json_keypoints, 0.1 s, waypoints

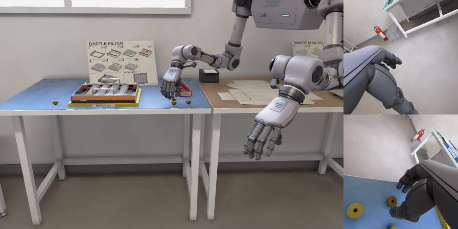R 429 -276 827, 0 0 -100, 86 50 0, 39, tips 15 20 125, 23 74 125, 5 74 125, -13 74 122, -34 75 109. L 594 425 885, 0 0 -100, -100 0 0, 96, tips 15 12 123, 26 -105 124, 5 -106 125, -16 -106 122, -40 -102 103. Base. Camera 1176 866 1225, -51 -79 -34, -84 54 1
{"right": {"points": [428.9, -276.1, 947.0, 403.0, -291.3, 827.1, 454.3, -261.5, 826.9], "thumb": [15.4, 19.8, 124.6], "index": [22.9, 74.0, 125.3], "middle": [5.0, 74.1, 125.5], "ring": [-13.2, 74.4, 121.8], "little": [-33.9, 74.7, 109.0]}, "left": {"points": [593.7, 424.5, 1005.1, 535.8, 424.5, 885.0, 651.8, 424.5, 885.1], "thumb": [15.0, 12.0, 123.1], "index": [25.9, -105.4, 124.4], "middle": [5.0, -106.2, 125.3], "ring": [-16.1, -106.3, 121.7], "little": [-39.7, -102.0, 103.2]}, "base": [0.0, 0.0, 0.000]}

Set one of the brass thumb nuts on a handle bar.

{"right": {"points": [429.2, -275.9, 929.0, 403.1, -291.4, 809.2, 454.2, -261.4, 808.9], "thumb": [15.5, 19.5, 124.6], "index": [23.1, 73.8, 125.3], "middle": [5.0, 73.5, 125.4], "ring": [-13.5, 73.9, 121.3], "little": [-34.2, 74.8, 109.0]}, "left": {"points": [593.7, 424.3, 1004.5, 535.8, 424.3, 884.5, 651.8, 424.3, 884.5]}}
